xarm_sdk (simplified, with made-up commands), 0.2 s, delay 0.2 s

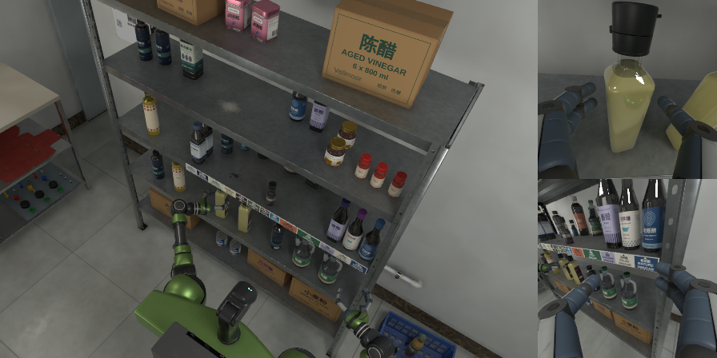R 504 -240 977, 85 52 -9, 52 -85 0, 75, tips 0 -47 146, 12 45 147, -12 45 146. L 718 562 750, 96 -8 -26, -9 -100 0, 84, tips 0 51 145, 12 -51 147, -12 -50 146. Base. Camera -372 -288 2442, 59 32 -74, 54 -84 8
right.set_servo_cartesian([503.8, -239.8, 976.6, -179.7, -85.0, 30.9])
right.set_gripper_position(506)
right.move_thumb(0.0, -46.7, 145.8)
right.move_index(11.5, 45.5, 146.6)
right.move_middle(-11.5, 45.4, 146.4)
left.set_servo_cartesian([718.0, 562.3, 749.6, -179.0, -75.2, -6.0])
left.set_gripper_position(566)
left.move_thumb(0.0, 51.1, 145.4)
left.move_index(11.5, -50.6, 146.6)
left.move_middle(-11.5, -49.6, 146.2)
base.move(0.0, 0.0, 0.0)

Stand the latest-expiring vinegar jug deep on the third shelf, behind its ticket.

right.set_servo_cartesian([503.4, -239.7, 976.8, -178.8, -85.0, 30.1])
right.set_gripper_position(508)
right.move_index(11.5, 45.8, 146.6)
right.move_middle(-11.5, 45.7, 146.4)
left.set_servo_cartesian([648.4, 568.2, 751.0, -179.4, -75.2, -5.7])
left.set_gripper_position(569)
left.move_thumb(0.0, 51.2, 145.2)
left.move_index(11.5, -50.4, 146.6)
left.move_middle(-11.5, -50.0, 146.2)
base.move(0.1, 0.1, 0.0)
